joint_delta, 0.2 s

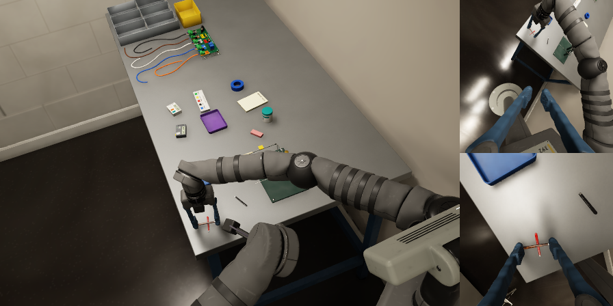R joints 85 7 -102 36 -113 98 50, 698 -133 21, -4 -2 -100, -77 -63 5, 57. L joints 110 35 -64 129 -103 103 -119, 341 16 380, 24 -41 -88, -20 -91 37, 20. Camera 66 438 1288, 43 -51 -75, -83 -55 -10

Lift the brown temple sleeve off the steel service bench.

R499498500495500499498511
